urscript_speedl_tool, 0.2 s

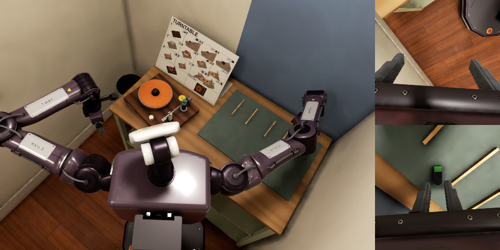R 630 1235 642, 0 100 0, -97 0 -24, 23. L -321 1105 595, 0 100 0, 32 0 -95, 110. Base. Camera 1293, 5 88 47, 100 -6 0

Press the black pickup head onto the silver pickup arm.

speedl(in_tool([0.004, -0.012, 0.000, 0.00, 0.00, 0.00]), a=5) # right
rq_move(203) # right
speedl(in_tool([0.000, 0.000, 0.000, 0.00, 0.00, 0.00]), a=5) # left
rq_move(0) # left
set_base([0.000, 0.000, 0.00])
